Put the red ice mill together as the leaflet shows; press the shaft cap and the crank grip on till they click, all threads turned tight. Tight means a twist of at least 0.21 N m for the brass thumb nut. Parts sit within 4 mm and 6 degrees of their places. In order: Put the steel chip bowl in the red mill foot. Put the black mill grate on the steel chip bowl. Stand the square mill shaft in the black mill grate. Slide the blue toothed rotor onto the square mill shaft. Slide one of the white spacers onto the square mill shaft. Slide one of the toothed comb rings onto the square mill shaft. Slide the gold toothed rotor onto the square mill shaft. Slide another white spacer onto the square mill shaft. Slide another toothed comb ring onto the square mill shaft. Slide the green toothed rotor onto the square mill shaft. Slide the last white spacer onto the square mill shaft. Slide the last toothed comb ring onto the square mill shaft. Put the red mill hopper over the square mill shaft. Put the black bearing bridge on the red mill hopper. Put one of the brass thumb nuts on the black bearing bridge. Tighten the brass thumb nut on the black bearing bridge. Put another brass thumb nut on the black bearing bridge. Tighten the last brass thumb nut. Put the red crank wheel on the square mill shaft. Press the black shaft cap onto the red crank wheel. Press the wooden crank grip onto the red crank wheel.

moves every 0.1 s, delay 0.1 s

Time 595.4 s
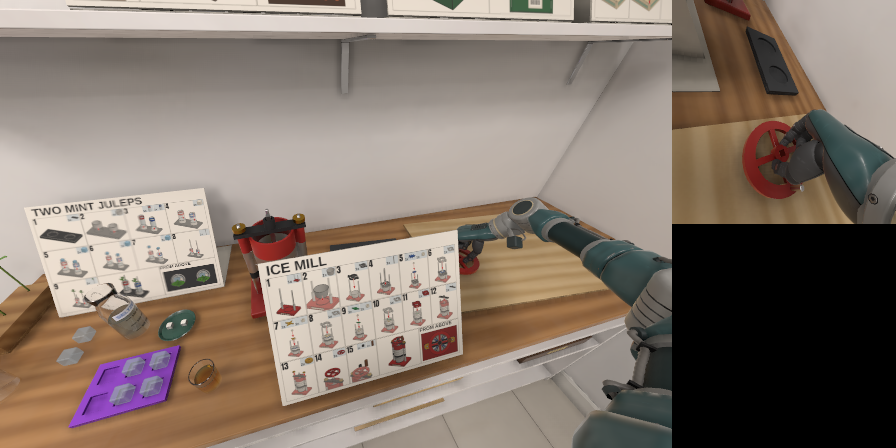C538 R593627378501600500418500558012t515528624i515565626m506545563r490542556l478541551e605562287 E486537

R499498499
hold
hold
R499487498e500494501
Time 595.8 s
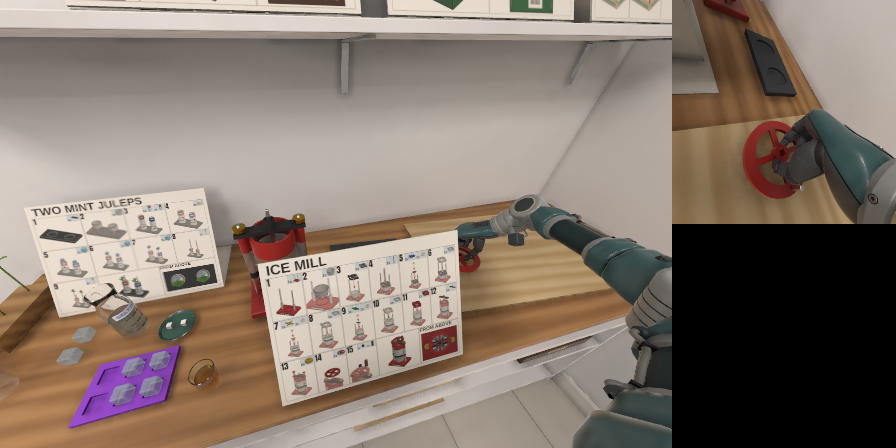C538 R593626378500600500418500558011t515528624i515565626m506545563r490543556l478541551e605562287 E486537

R497475498
R489461497
R478456495500499500500
R466456493500498500500
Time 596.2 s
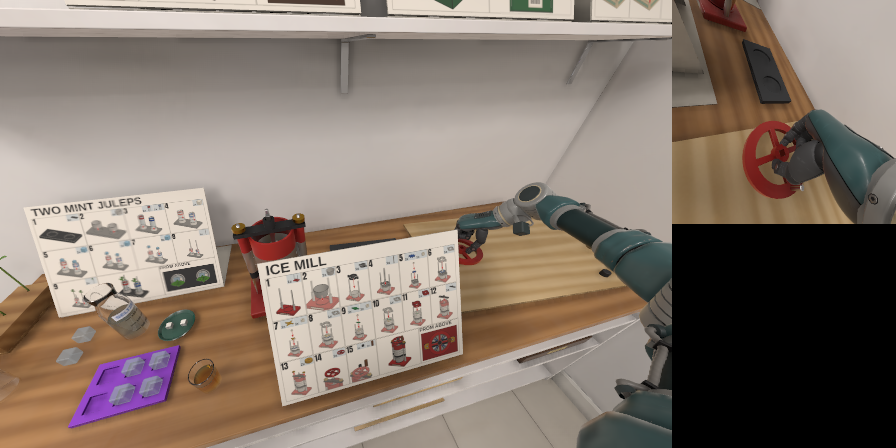C538 R590615377500600501418500558011t515529624i515565626m506545563r490543556l478541551e606559285 E486537

R457461492500498500500
R452465491500498500500
R451466490500498500500
R450467490500498500500
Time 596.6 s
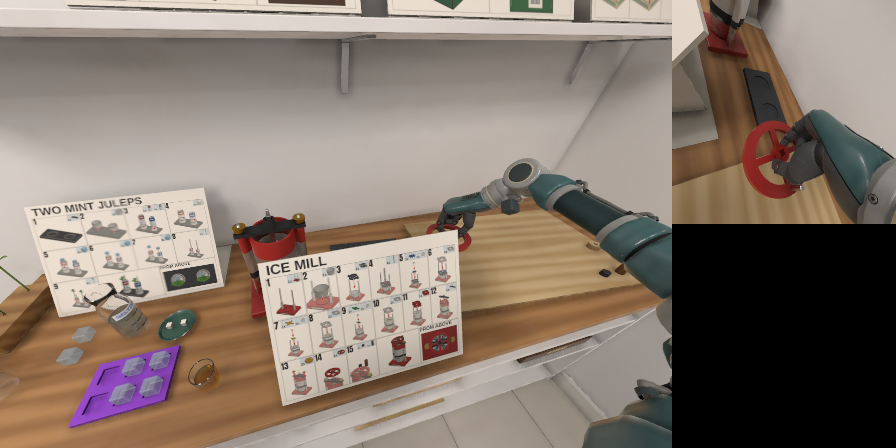C538 R574600374500600501417500555011t515529624i515565626m506545563r490543556l478541551e607556283 E486537

R449468490500498500500e495491507
R448470490501498500500e494489509
R447471490501498501500
R447472490500498501500
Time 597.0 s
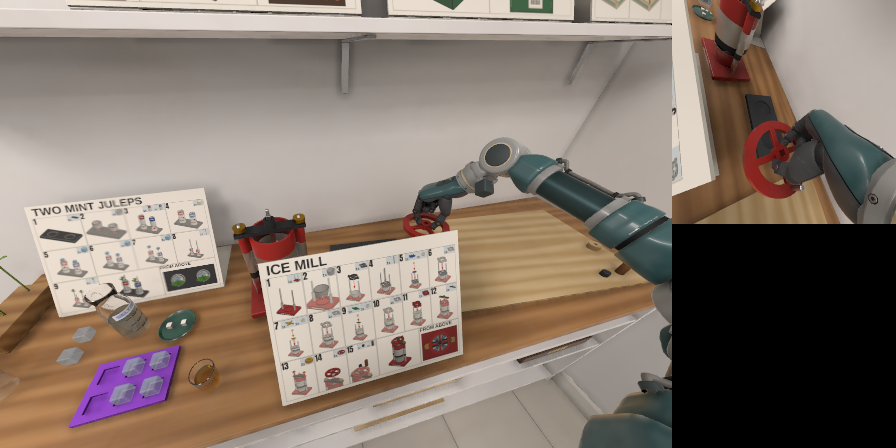C538 R553588371501600502415500553011t515529624i515565626m506545563r490543556l478541551e606552285 E486537

R447472490
R447474490500499500500
R446475490500499500500
R445475490500498500500
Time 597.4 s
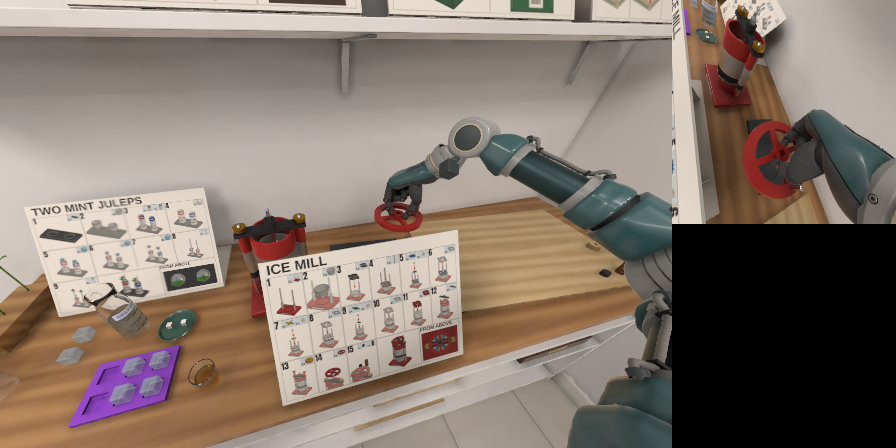C538 R531577367500600501414499551011t515529624i515565626m506545563r490543556l478541551e601549292 E486537

R445476489e478485522
R445476490500499501500e476482521
R445477489501499501500e474482521
R444479489e470483522
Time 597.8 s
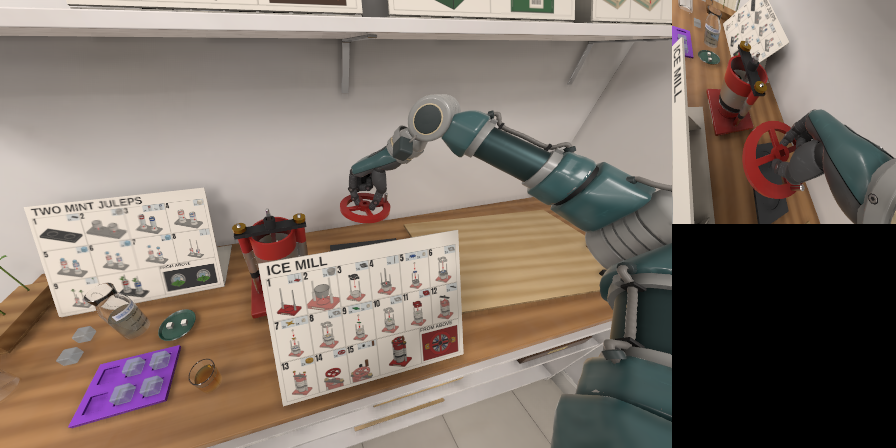C538 R509568363500600501413499550011t515529624i515565626m506545563r490543556l478541551e592543301 E486537

R444480489500499500500e468483521
R444482490500499500500e464483521
R443483490500498501500e463484519
R442485489e459484518
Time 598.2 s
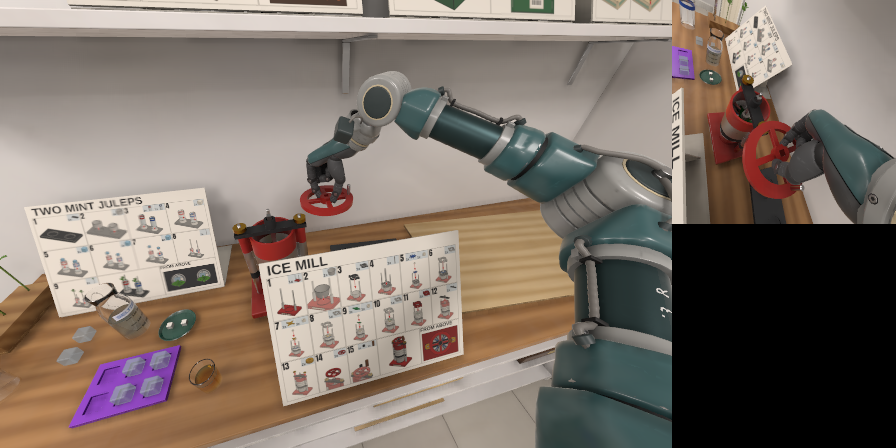C538 R487560360500600501412499548011t515529624i515565626m506545563r490543556l478541551e579535310 E486537

R443488489e458485516
R444491489501499500500e457487514
R448495490e460490511
R465505493
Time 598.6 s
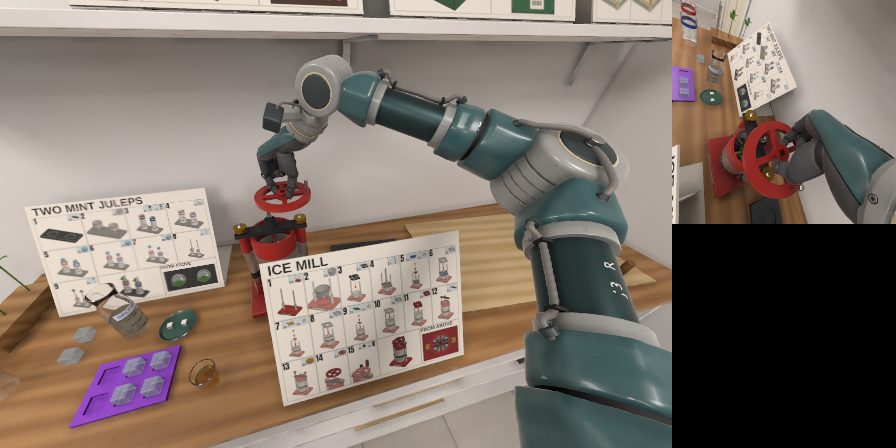C538 R464556356500600501412499547011t515529624i515565626m506545563r490543556l478541551e562529316 E486537

R484514496
R497513498
hold
hold
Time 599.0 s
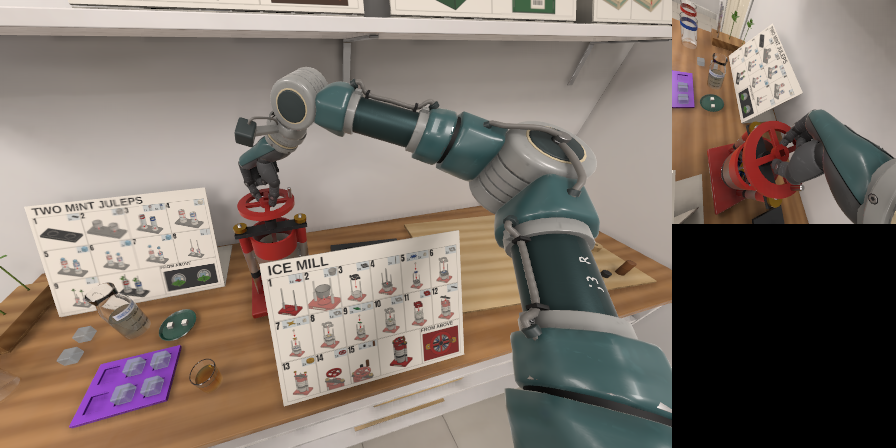C538 R457560355499600502412498547011t515529624i515565626m506545563r490543556l478541551e555529318 E486537

hold
R499499499
hold
hold
hold
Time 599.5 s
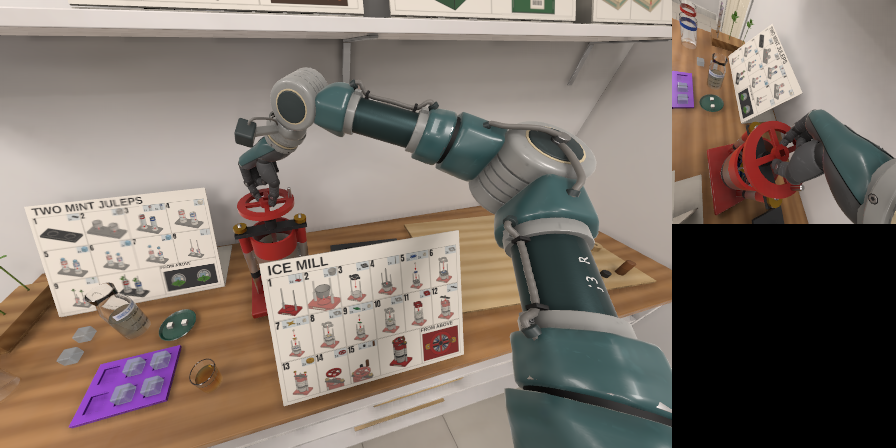C538 R457560355499600502412498547011t515529624i515565626m506545563r490543556l478541551e555529318 E486537

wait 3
R500500498
hold
hold
R499499499
hold
R499501498500498500500
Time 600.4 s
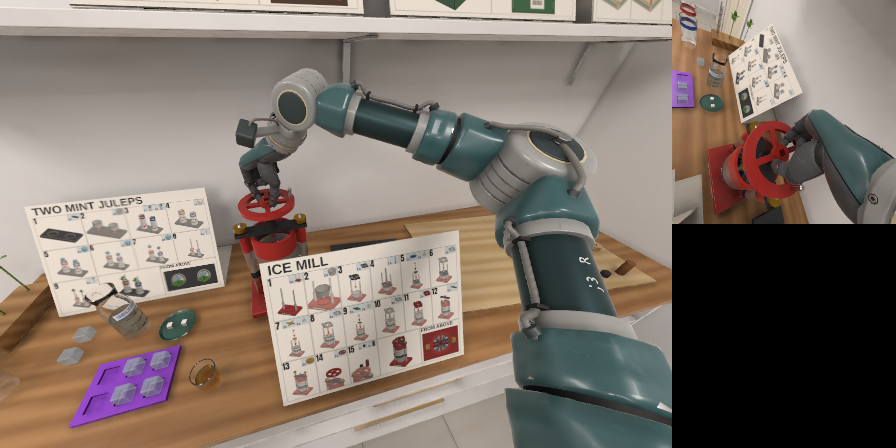C538 R457561355499600502412498547011t515529624i515565626m506545563r490543556l478541551e556529318 E486537

R499503498500497500500
R499504498500497500500t501520494i504478492
R498503498500498500500
R498503498
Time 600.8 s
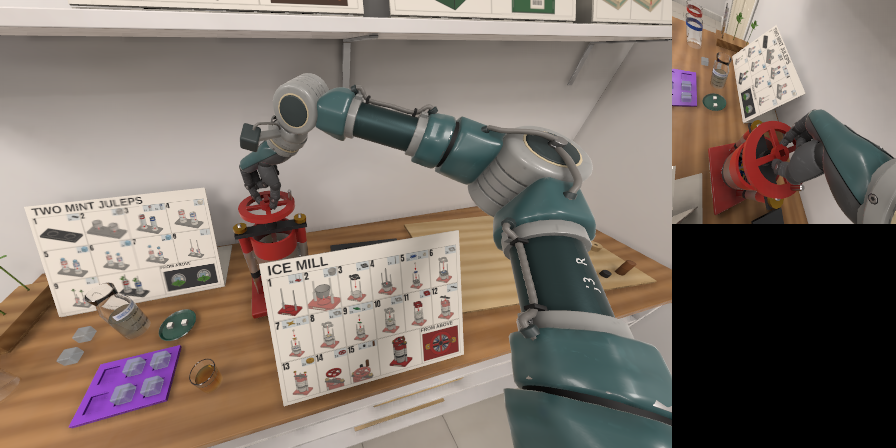C538 R457562355499600502410499544011t515529624i515565626m506545563r490543556l478541551e556530319 E486537

R499503498501499500500
R500505498
R500506499
R499506499
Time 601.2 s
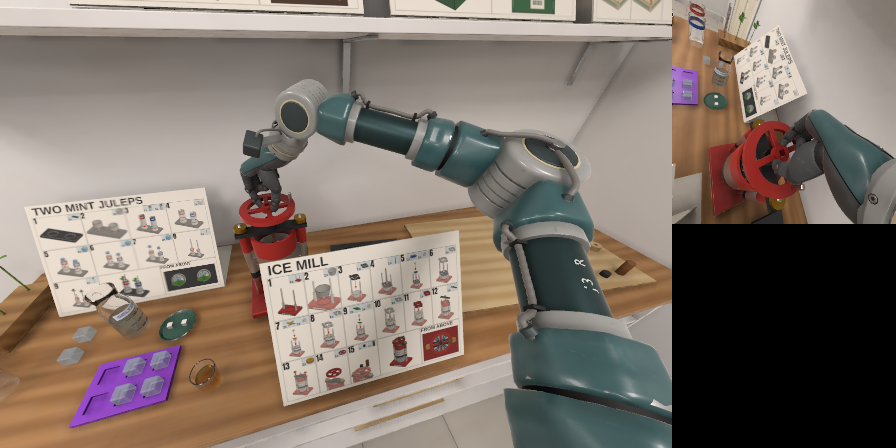C538 R457564354499600502410498543011t514528624i516565626m506545563r490543556l478541551e556531319 E486537

R499506499
R499506498
R499506498
hold
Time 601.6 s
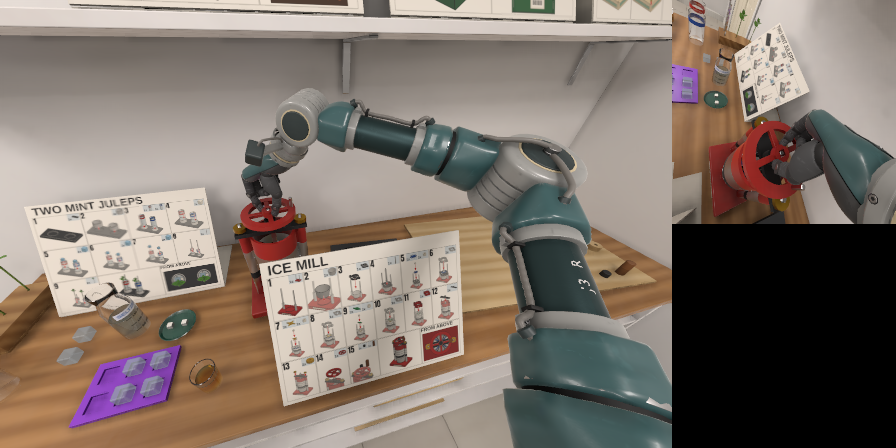C538 R457567355499600502410498543011t514528624i516565626m506545563r490543556l478541551e557533319 E486537

hold
hold
Rt503520494
hold
hold
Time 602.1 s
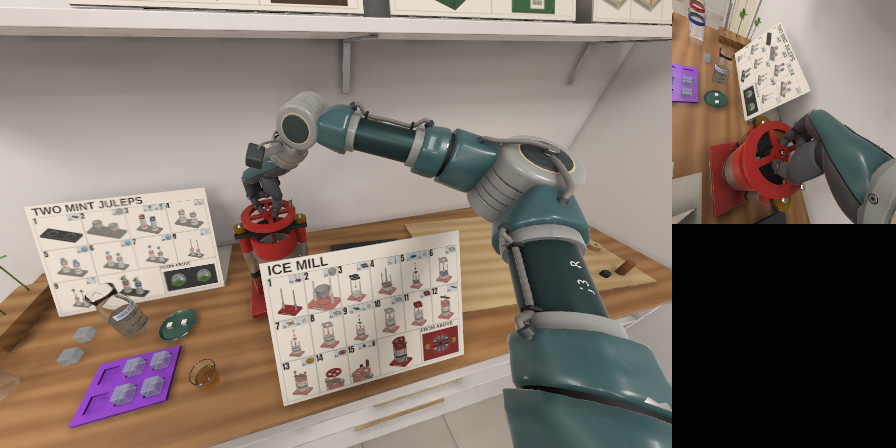C538 R457568355499600502410498543011t514528624i516565626m506545563r490543556l478541551e557533319 E486537

R499501499500502500500
R499502498500505500500
R499503498500506500500
R499502498500506500500
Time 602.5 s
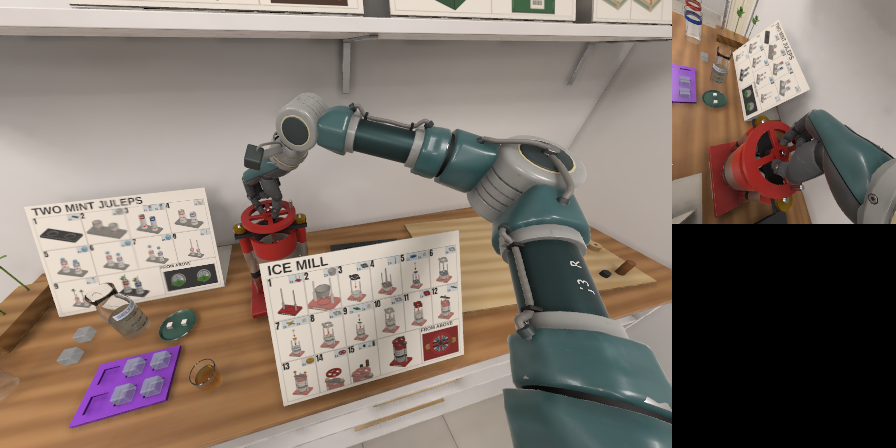C538 R457569355499600502411498545011t515528624i516565626m506545563r490543556l478541551e557533319 E486537

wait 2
R499499498500500500500
hold
R500500498t502516496i502484495
Rt501505499i501494499
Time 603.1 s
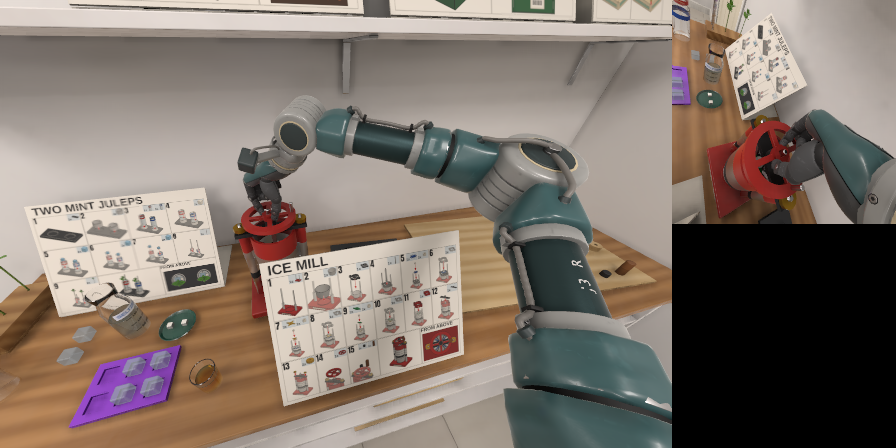C538 R457569354499600502413498550011t515528624i516565626m506545563r490543556l478541551e557533319 E486537

Rt500499500i500501500
R499499499t500499500i500501500
Rt500498500i500502500
Rt500498500i500502500
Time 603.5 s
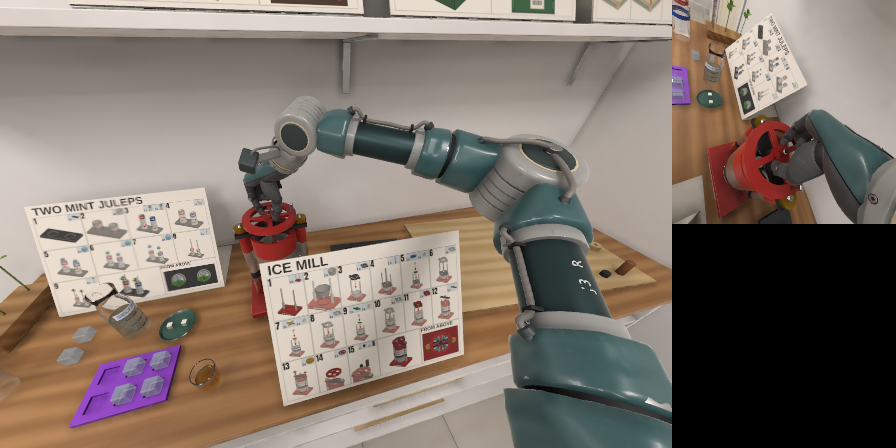C538 R457569355499600502413498550015t515526625i516567626m506545563r490543556l478541551e557533319 E486537

Rt500495500i500505500m500500502r500499501l500499501
Rt500495500i500505500m500499506r500500503l501498503
Rr500498506l501498505
Rm500500506r500499503l501499503
Rm500500506r500497504l500500502
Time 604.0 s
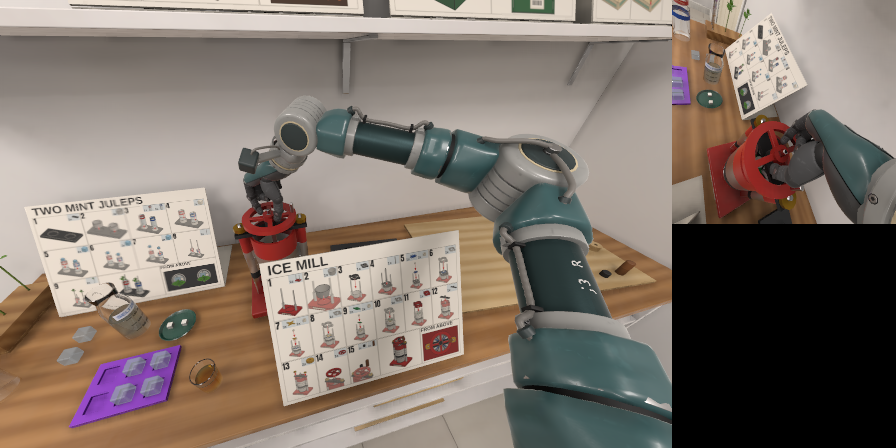C538 R457569355499600502413498550022t515521625i516572626m506544568r490542559l478539554e557533319 E486537

Rr500498504l500500502
R499498498
R499489498e499493498
R501478498500501500500m500500501r500501501l501500502
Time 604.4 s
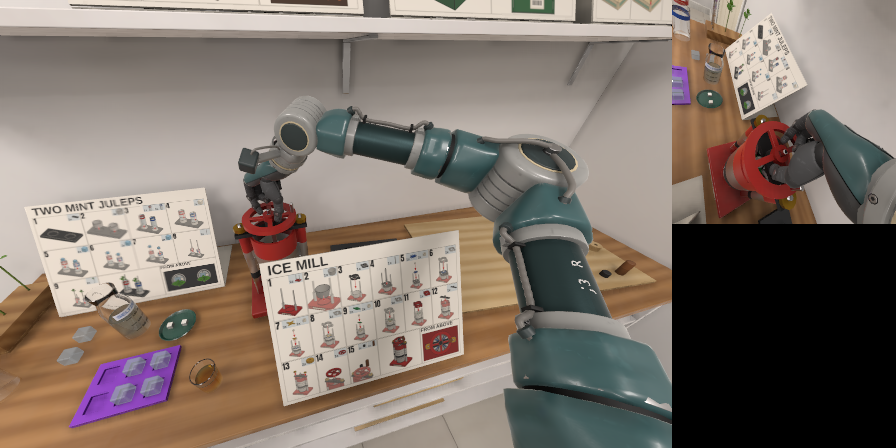C538 R457569355499600502413498550023t515520625i516573626m506544573r490539564l478539557e557533319 E486537

R511471499500507500500r500501501
R522471500500512500500r500501501
R532481501500517500500l500500501
R536494501500519500500
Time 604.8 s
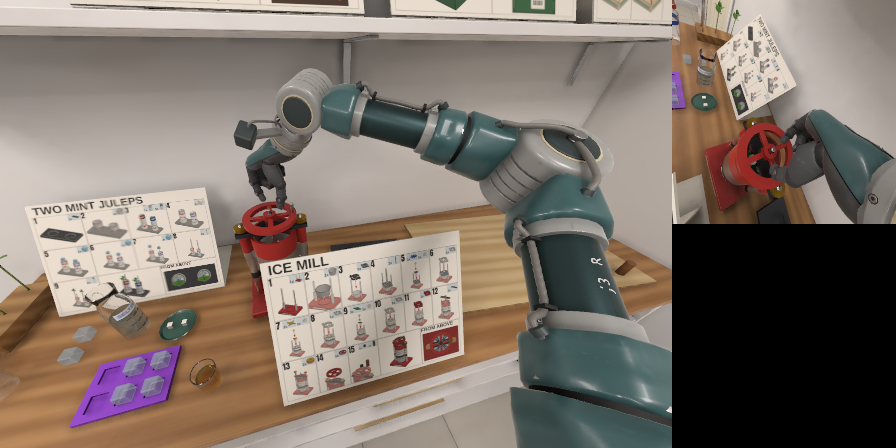C538 R462559355499600502418498557023t515520625i516573626m506544574r490540566l479539559e560527317 E486537

R537502501500520499500e527495486
R537503500500519499500e527496485
R538503499500520499500e526498485
R539504498500520500500e526502486
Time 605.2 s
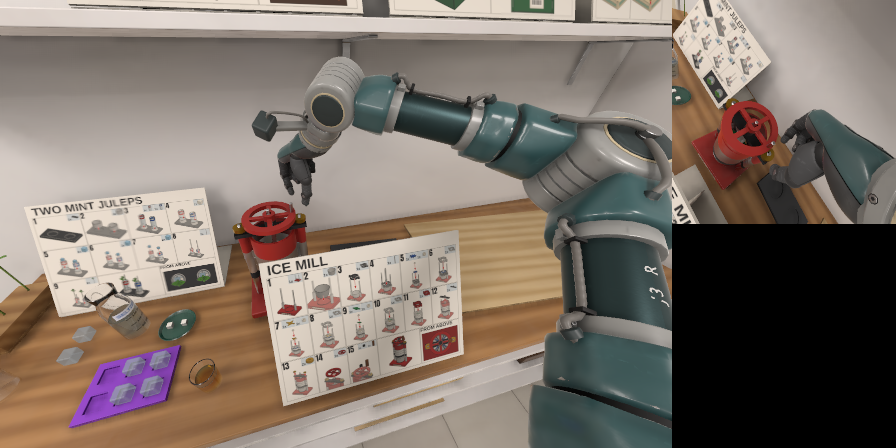C538 R477558356499600502437498577023t515520625i516573626m506544574r490540566l479539559e570525311 E486537

R540503497500520500500e526503485
R539503497500518499500e524503485
R531503497500515499500
R521501498500511499500
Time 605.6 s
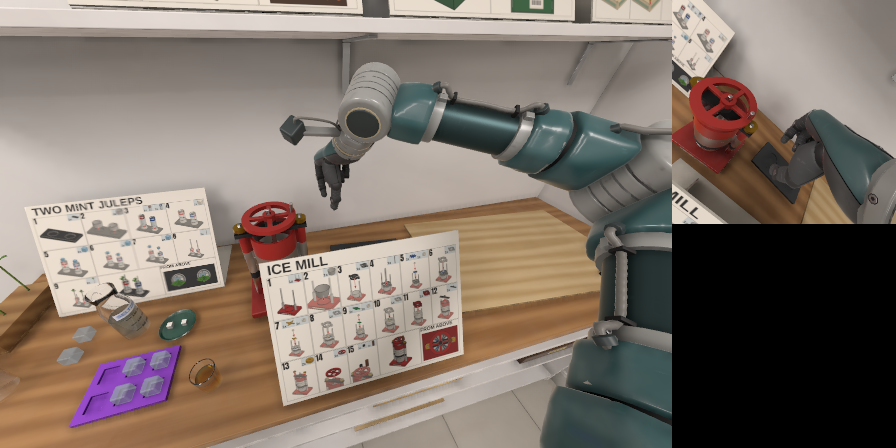C538 R493560355499600502460498592023t515520625i516573626m506544574r490540566l479539559e581526305 E486537

R510500498
hold
R500500498500500500500
hold
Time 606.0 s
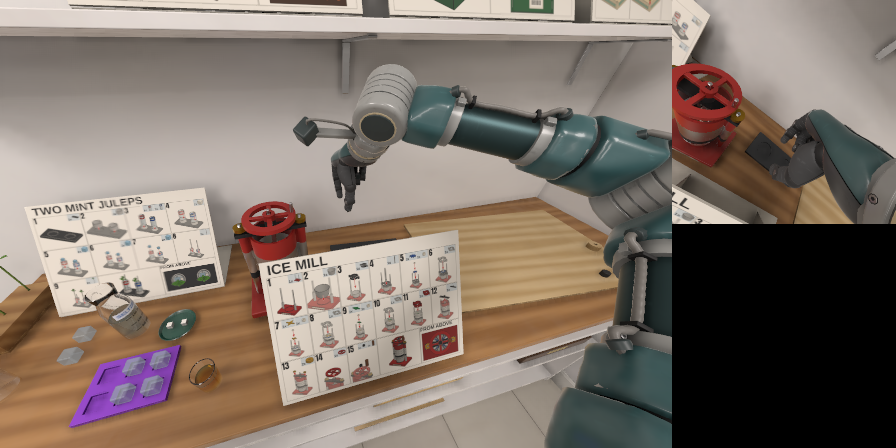C538 R499561355500600502470498595023t515520625i516573626m506544574r490540566l479539559e584526303 E486537

hold
B500499500
B500495500
B500487500
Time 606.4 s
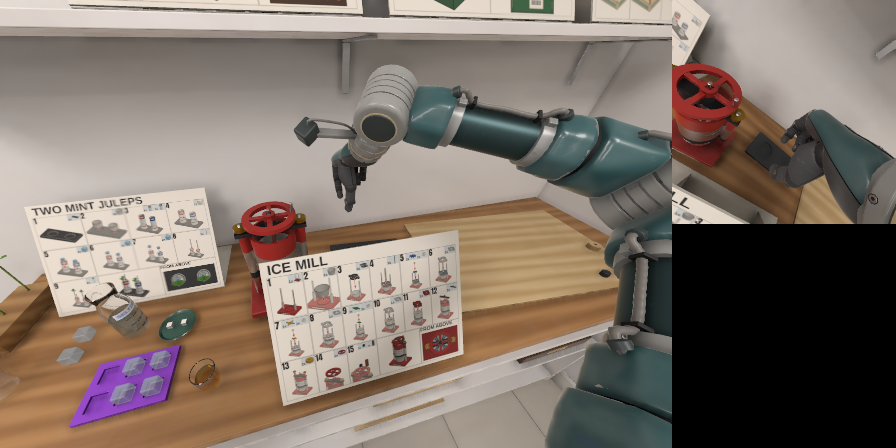C538 R499561355500600502470498595023t515520625i516573626m506544574r490540566l479539559e584527303 E486537

B501478500
B501468500
R501500500 B502461500
B502455500
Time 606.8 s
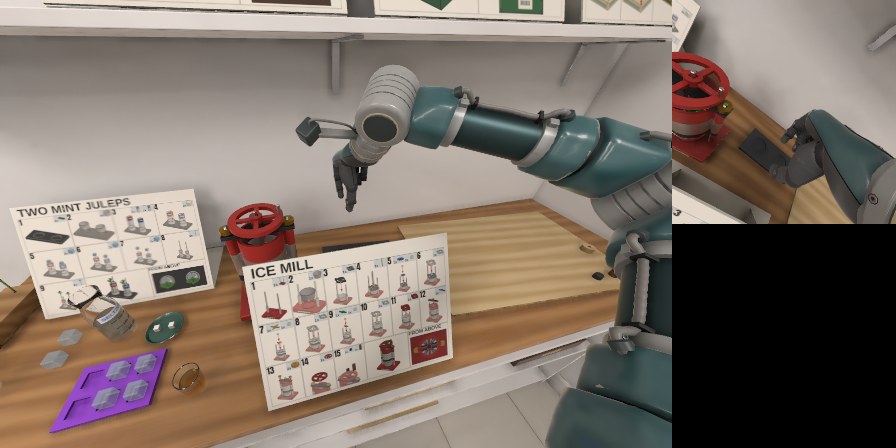C538 R500561355500600502470498595023t515520625i516573626m506544574r490540566l479539559e583527302 E486537

B502451500
B502448500
B502448500
B502450499
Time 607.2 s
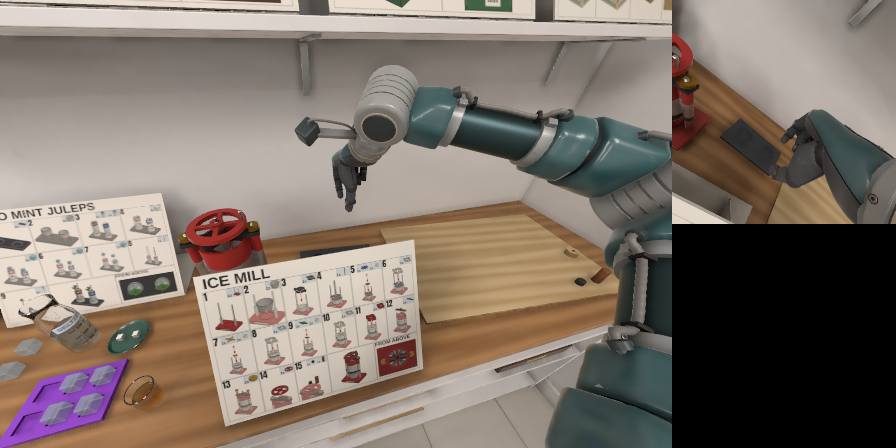C538 R500561355500600502470498595023t515520625i516573626m506544574r490540566l479539559e582527302 E486537

B501454500
B501459500
B501465500
R498499498 B501473500
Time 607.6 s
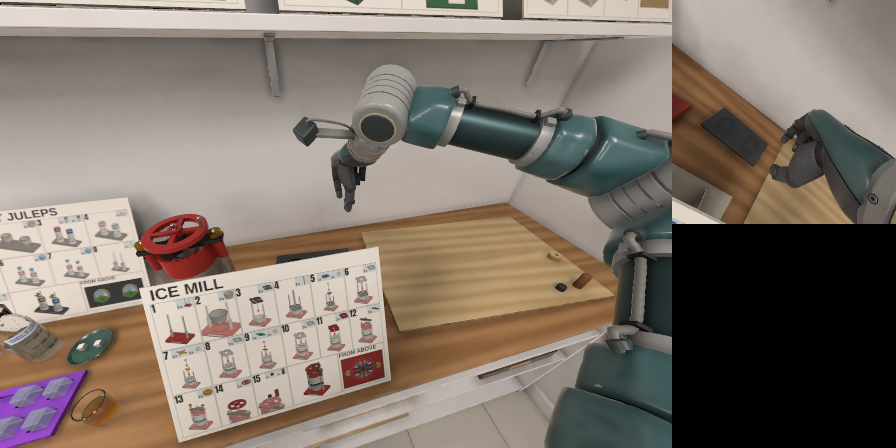C538 R499561355500600502470498595023t515520625i516573626m506544574r490540566l479539559e581526302 E486537

B501482500
B501492500
hold
hold
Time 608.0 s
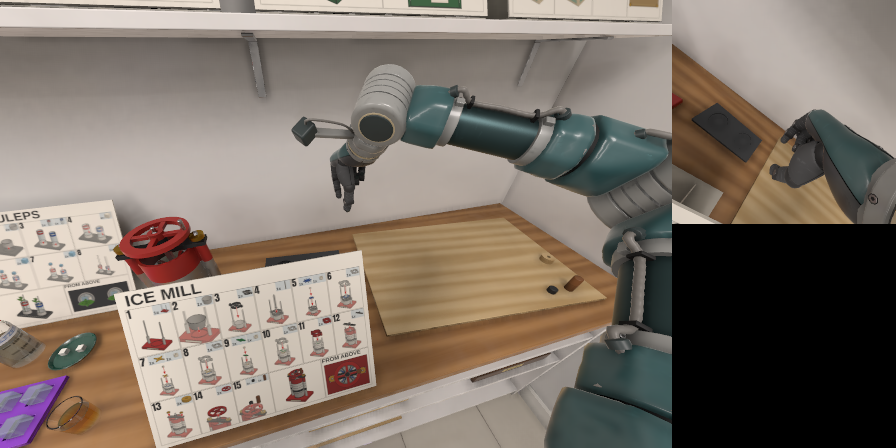C538 R499561355499600502470498595023t515520625i516573626m506544574r490540566l479539559e583526303 E486537

hold
hold
hold
hold
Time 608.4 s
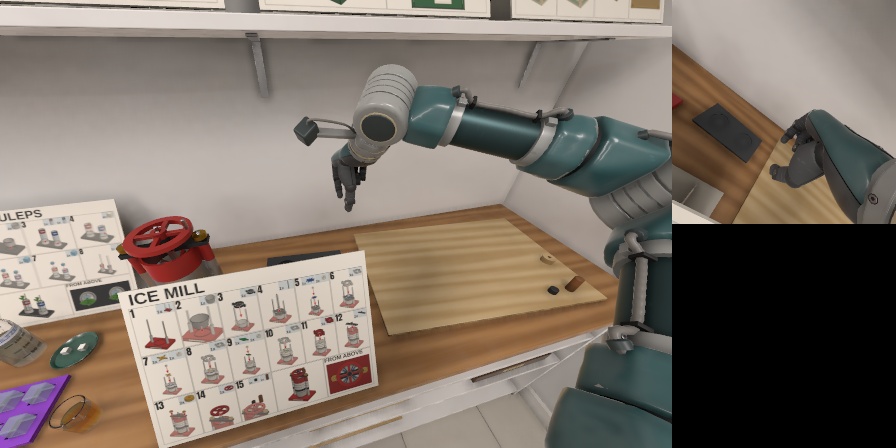C538 R499561355500600502470498595023t515520625i516573626m506544574r490540566l479539559e584527303 E486537

hold
hold
E506512
E516532
E524548
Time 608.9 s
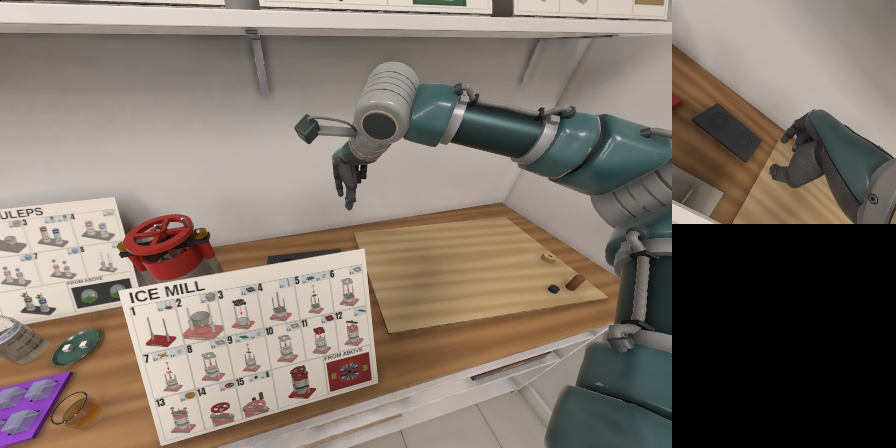C539 R501560355500600502471498596023t515520625i516573626m506544574r490540566l479539559e585526302 E486538

E523546
hold
hold
hold
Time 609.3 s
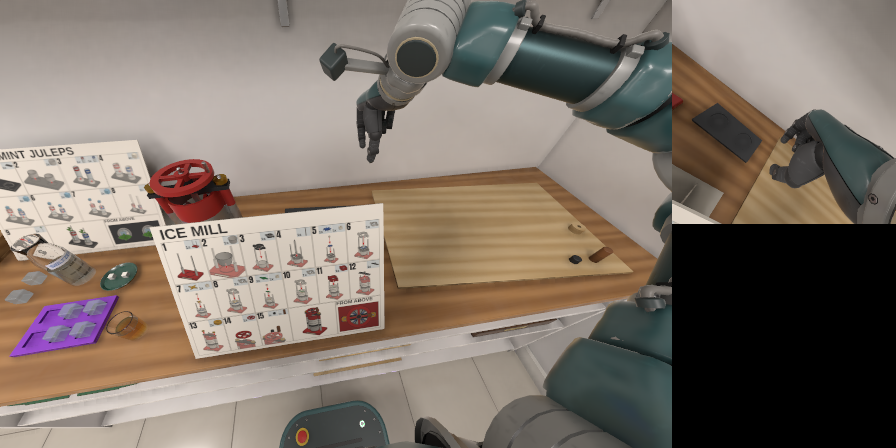C549 R511557356500600502479498598023t515520625i516573626m506544574r490540566l479539559e591523297 E491548

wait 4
Ri499502500m500500501
Rt500493501i501510501m499501511
Rt500481501i502518501m498513533
Rt500472499i506526499m497541546
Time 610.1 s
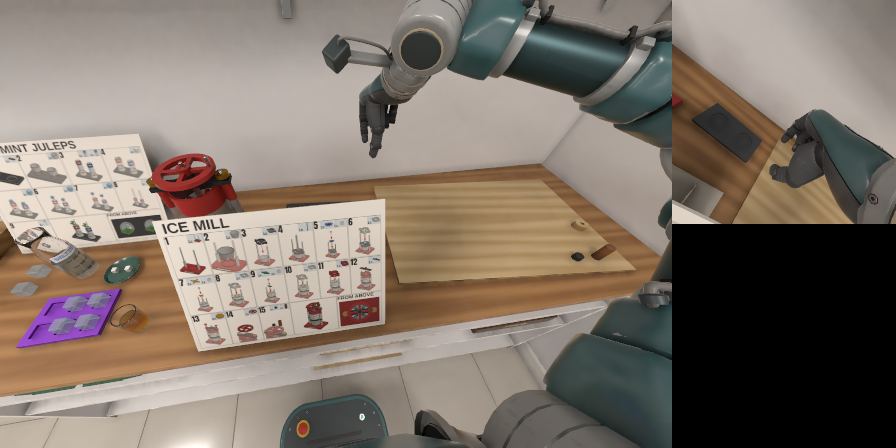C549 R512557356500600502479498598026t515519625i515576626m506543577r490540566l479539559e591523296 E491549

Rt500475497i506523497m499554537
Ri506514497m502548516
Rm503526502
Rm502511500
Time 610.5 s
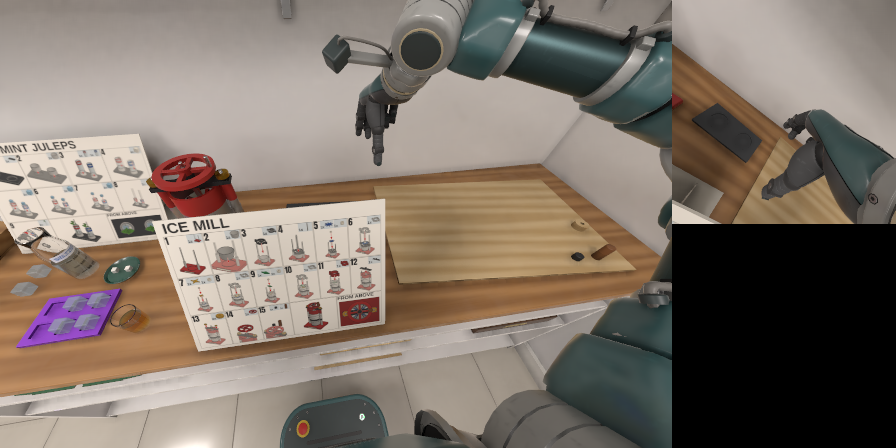C549 R512557356500600502479498598095t515490624i522604625m504595626r490540566l479539559e591523296 E491549

hold
Rm500502500
hold
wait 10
R509502500500503500500t500507501i500494501m500498500
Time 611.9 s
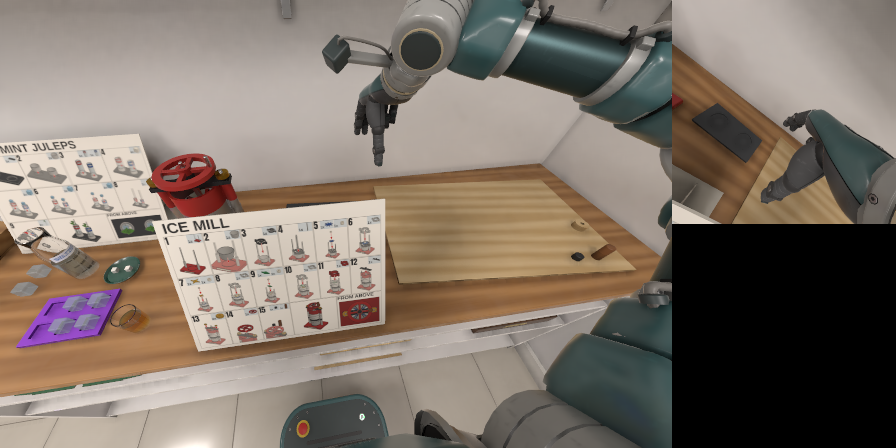C549 R512557356500600502479498598096t515488623i524606624m506607625r490540566l479539559e591523296 E491549

R521505501500508500500t500513501i500488501m500492500
R536510502500513500500t500516501i500485501m500488500
R546514503500517500500t500514500i500487500m500488500
R552517504500519500500t500513500i500487500m500488500e522515480
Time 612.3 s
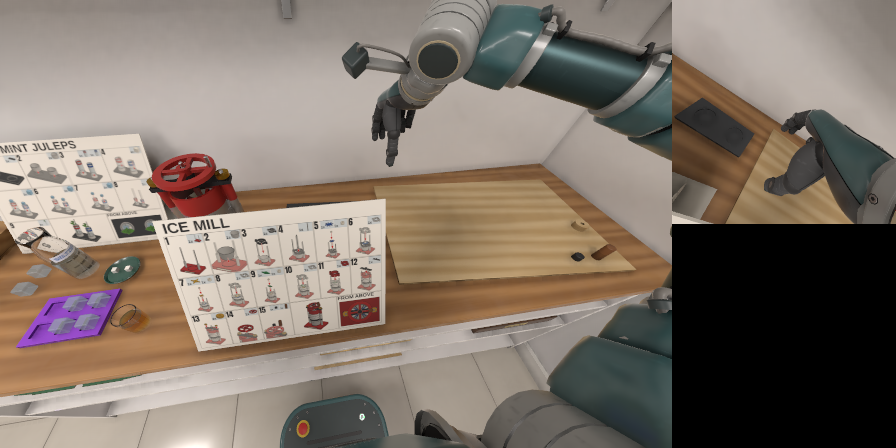C549 R522560358500600502492498600077t515502624i524592625m506597625r490540566l479539559e595525293 E491549

R554517505500520500500t500514500i500487500m500488500e521515479
R553516504500519499500t500514500i500487500m500488500e519515480
R553516502500519499500t500510500i500489500m500488500
R553517501500520499500t500502500i500495500m500488500
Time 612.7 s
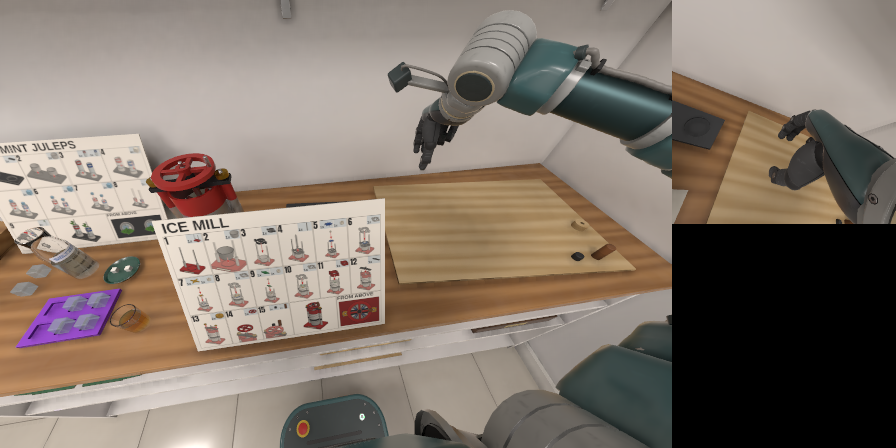C549 R544567360500600501519499598045t515519624i524575625m506582625r490540566l479539559e603532285 E491549

R553517500500520500500t500501500i500497500m500495500
R552517499500520500500t500502500m500495500
R552517498500520499500i500497500m500499500
R551516497500519499500t500501500i500499500m500498500
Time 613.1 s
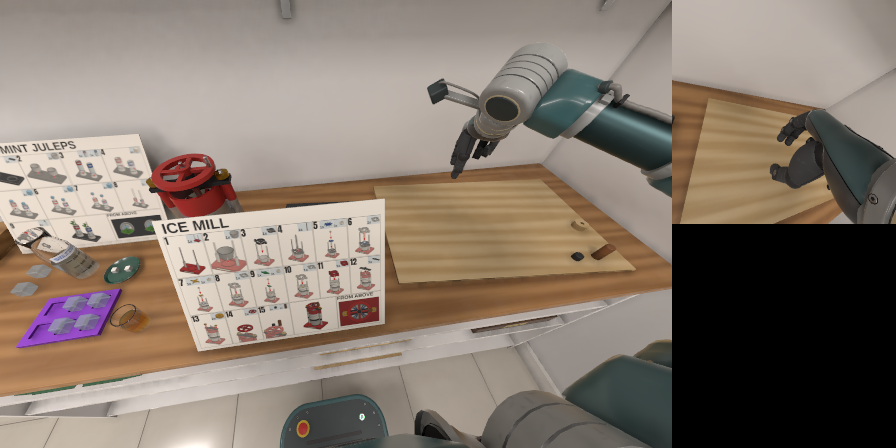C549 R566574360500600501546499589035t515522624i524571625m506573625r490540566l479539559e610539278 E491549

R551516496499519500500t500504499i500498499m500497499
R551516494499520500500t500501500i500501500m500499500
R550517493500520499500
R548517492500519499500t500498501
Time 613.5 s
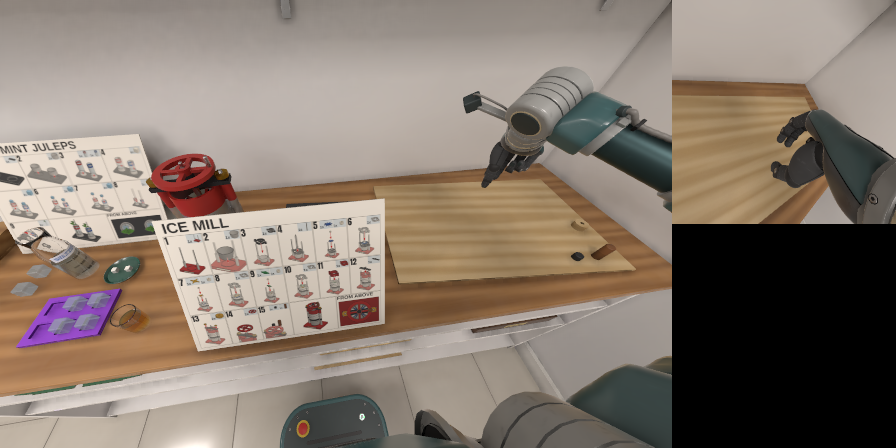C549 R588581359500600500569500572031t515524624i524570625m506571625r490540566l479539559e613545271 E491549

R548516492500519499500
R547516491500520500500
R546516490500520500500
R545517489500520499500
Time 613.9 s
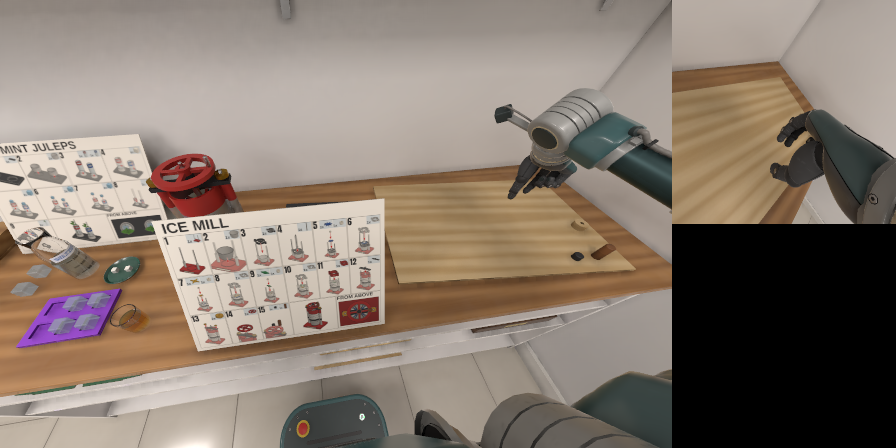C549 R608589356500600500586500551033t515522625i524570625m506571625r490540566l479539559e615549266 E491549

R544516488500519499500
R543516488500519499500
R543516487500520500500
R541517487500520500500
